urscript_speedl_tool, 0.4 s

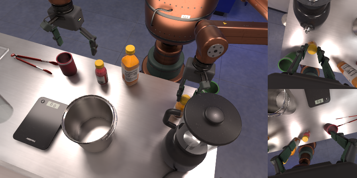R -215 550 528, 0 100 0, -95 0 32, 138. L 225 655 365, -6 98 -16, -95 0 32, 39. Camera 807, 2 85 53, 100 -2 0

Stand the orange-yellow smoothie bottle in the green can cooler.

speedl(in_tool([0.000, 0.000, 0.000, 0.00, 0.00, 0.00]), a=5) # right
rq_move(0) # right
speedl(in_tool([0.000, 0.000, 0.000, 0.00, 0.00, 0.00]), a=5) # left
rq_move(209) # left
